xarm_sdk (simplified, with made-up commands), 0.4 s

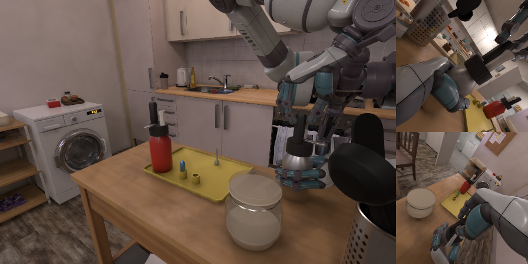R 569 -209 248, -1 -1 -100, -8 -100 1, 21, tips 21 34 153, 31 74 154, 6 77 155. L 548 -236 82, -2 -100 -8, -100 2 1, 43, tips 22 -22 152, 30 -89 154, 6 -82 153. Base. Camera 1152 -271 409, -88 -33 -34, -34 94 -3
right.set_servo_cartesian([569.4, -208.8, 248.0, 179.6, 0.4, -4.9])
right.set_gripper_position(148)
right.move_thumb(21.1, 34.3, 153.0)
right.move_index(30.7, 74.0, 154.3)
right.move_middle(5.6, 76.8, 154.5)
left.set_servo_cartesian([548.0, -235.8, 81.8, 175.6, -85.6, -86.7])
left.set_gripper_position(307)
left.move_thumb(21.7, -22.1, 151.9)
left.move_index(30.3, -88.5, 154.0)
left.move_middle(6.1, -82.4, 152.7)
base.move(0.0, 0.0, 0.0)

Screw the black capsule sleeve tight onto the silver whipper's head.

right.set_servo_cartesian([569.5, -207.1, 247.9, 180.0, 0.7, 18.5])
right.set_gripper_position(244)
right.move_thumb(21.1, 27.9, 153.0)
right.move_index(30.2, 84.4, 154.4)
right.move_middle(5.5, 84.3, 154.5)
left.set_servo_cartesian([549.0, -235.8, 79.2, 179.2, -85.9, -90.3])
left.set_gripper_position(201)
left.move_thumb(20.3, -35.5, 150.3)
left.move_index(29.6, -78.9, 152.0)
left.move_middle(6.1, -82.2, 152.6)
